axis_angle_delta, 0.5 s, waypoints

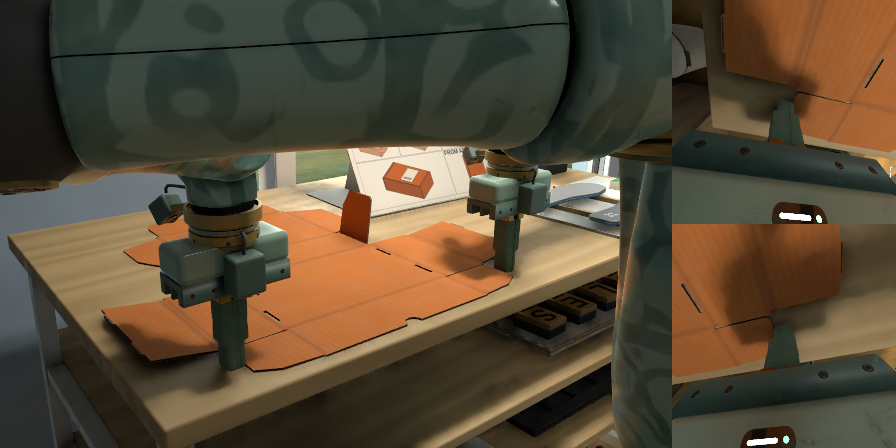R 391 -119 12, -1 0 -100, -9 -100 0, 0. L 424 291 12, 0 -1 -100, -7 -100 1, 0. Base. Camera -51 585 322, 71 -64 -31, -67 -74 0

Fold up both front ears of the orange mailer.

right position: 0.1 0.8 2.1; rotation: 0.24 0.97 -0.04 0.2
left position: 0.0 -0.7 2.0; rotation: 0.84 0.51 0.21 0.3
base: 0.0 0.0 0.1
